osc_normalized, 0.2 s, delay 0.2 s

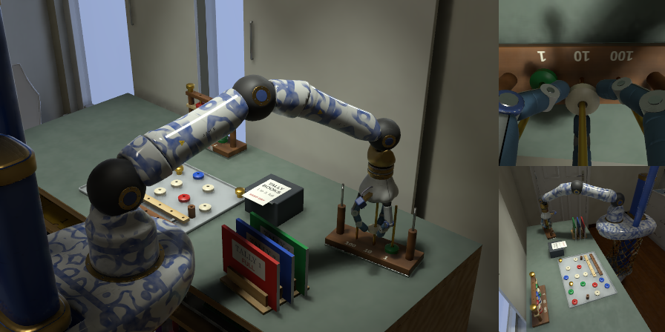R 631 -224 80, 0 1 -100, 38 92 1, 32, tips 0 -22 147, 21 12 147, -23 13 146. Base. Camera -578 -989 1029, 62 61 -49, 70 -72 -1

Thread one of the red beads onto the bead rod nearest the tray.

[-0.002, 0.000, 0.249, 0.000, 0.000, 0.000, 0.22, 0.000, -0.019, 0.000, 0.016, 0.008, 0.000, -0.007, 0.009, 0.000, 0.000, 0.000, 0.000]
